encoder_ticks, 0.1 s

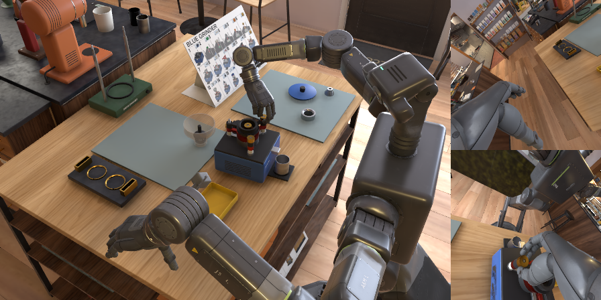R joints 107 41 -112 69 136 -103 -122, 459 -273 184, 0 0 -100, -85 52 0, 22, tips 14 27 124, 24 65 125, 5 64 124, -10 43 56, -22 42 51. L joints 11 109 18 94 107 -78 9, 399 487 408, 0 0 -100, -100 0 0, 96, tips 15 12 123, 21 -106 124, 4 -106 125, -13 -107 122, -28 -104 102. Torso joints 296. Base. Camera 27 858 1142, 34 -65 -68, -90 -44 -2
3262,2515,773,2831,3593,872,660,22,14,27,124,24,65,125,5,64,124,-10,43,56,-22,42,51,2177,3294,2249,3112,3262,1163,2154,96,15,12,123,21,-106,124,4,-106,125,-13,-107,122,-28,-104,102,296,0,0,2048

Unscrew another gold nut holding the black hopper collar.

3292,2625,762,2929,3638,1063,944,26,15,26,124,24,66,125,5,65,124,-10,44,55,-21,42,51,2177,3295,2250,3110,3264,1162,2152,96,15,12,123,21,-106,124,4,-106,125,-13,-107,122,-28,-104,102,295,0,0,2048
